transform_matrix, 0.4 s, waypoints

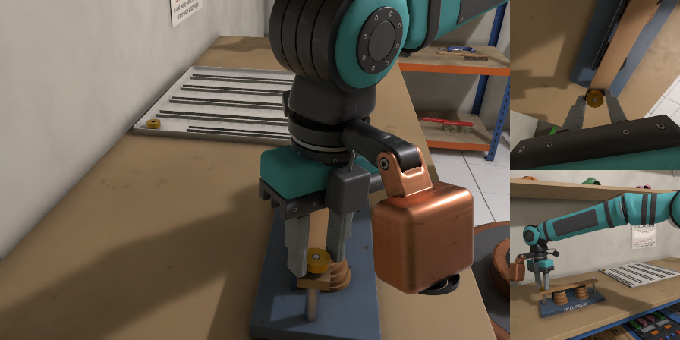R 595 576 907, 0 0 -100, -77 -64 0, 36. Camera 589 957 1213, 16 -86 -48, -98 -18 1
matrix: 0.636 -0.772 0.001 0.595 -0.772 -0.636 0.004 0.576 -0.002 -0.003 -1.000 0.907; gripper: 0.036

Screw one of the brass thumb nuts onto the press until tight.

matrix: 0.987 0.163 0.001 0.596 0.163 -0.987 0.001 0.576 0.002 -0.001 -1.000 0.907
